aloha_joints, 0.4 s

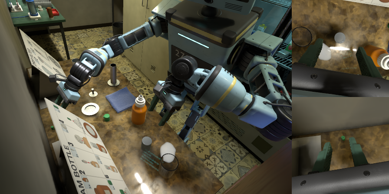R joints 79 26 -56 69 -148 65 41, 726 -238 932, 66 -4 -75, -7 -100 0, 36. L joints 103 38 -77 115 -106 91 60, 485 129 1052, 32 -9 -94, -27 -96 0, 68. Torso joints 467. Base. Camera 840 368 1524, -56 -48 -67, -72 69 11
[1.806, 0.663, -1.335, 2.013, -1.858, 1.596, 1.042, 0.62, 1.371, 0.447, -0.970, 1.202, -2.587, 1.131, 0.713, 0.32, 0.467, 0.000, 0.000, 0.000]

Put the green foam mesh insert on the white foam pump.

[1.806, 0.663, -1.335, 2.014, -1.857, 1.596, 1.042, 0.62, 1.399, 0.326, -0.980, 0.872, -2.611, 0.930, 0.652, 0.32, 0.467, 0.000, 0.000, 0.000]
